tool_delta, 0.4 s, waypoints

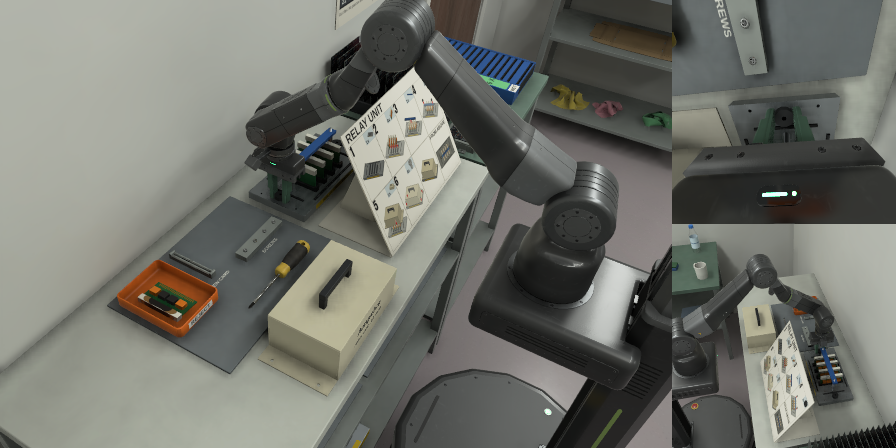R -85 897 1071, 0 100 0, -86 0 51, 25. Base. Camera 934, 4 68 74, 100 -5 0

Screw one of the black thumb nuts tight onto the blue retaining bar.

R500500429500500501475 B500500500
